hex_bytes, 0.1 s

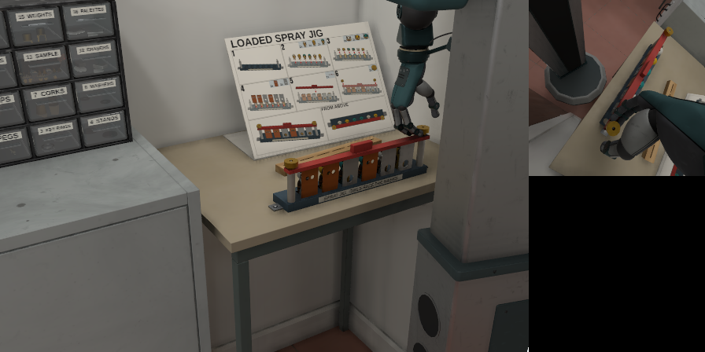R 339 428 1195, 56 80 21, -74 60 -30, 40, tips 15 20 125, 24 74 126, 7 76 126. Base. Camera 551, -1 42 91, 100 2 0

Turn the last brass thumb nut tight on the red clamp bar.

8087FF7FB7FF997A179E5800800800800800800800800800800800800
